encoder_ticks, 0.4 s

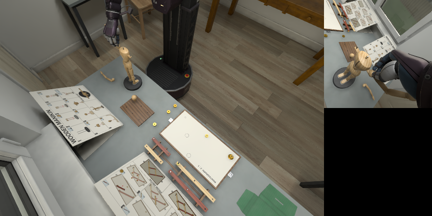R joints 106 13 -94 88 75 -68 57, 545 91 1022, 0 0 -100, 91 41 0, 2, tips 13 31 104, 20 47 106, 5 46 105, -8 34 55, -17 32 50. Torso joints 597. Base. Camera 888 729 1606, -33 -32 -89, -67 74 -2
3257,2195,975,3053,2905,1280,2694,2,13,31,104,20,47,106,5,46,105,-8,34,55,-17,32,50,597,0,0,2048

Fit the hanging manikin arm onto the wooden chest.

3261,2201,981,3055,2914,1276,2687,3,13,32,104,20,47,106,6,49,106,-9,34,55,-17,32,50,597,0,0,2048
